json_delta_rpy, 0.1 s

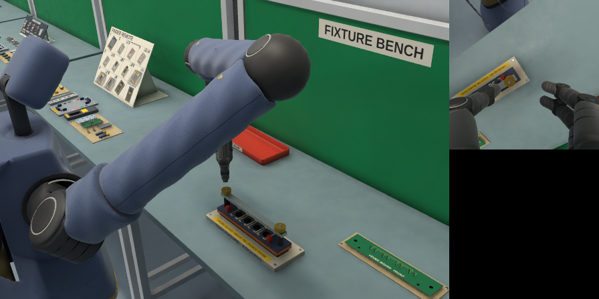R 562 -50 166, 1 1 -100, 48 88 1, 77, tips 0 -57 177, 15 42 173, -15 42 172. Base. Camera -38 -1177 927, 41 77 -49, 87 -50 -5

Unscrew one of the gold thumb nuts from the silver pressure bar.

{"arm": {"position": {"x": -3.9, "y": -7.5, "z": -0.7}, "rotation": {"roll": -0.2, "pitch": -0.1, "yaw": -1.6}, "grip": 0.38, "thumb": {"thumb_x": 0.0, "thumb_y": 3.6, "thumb_z": -1.0}, "index": {"index_x": 0.0, "index_y": -2.8, "index_z": 0.0}, "middle": {"middle_x": 0.0, "middle_y": -2.7, "middle_z": -0.2}}}
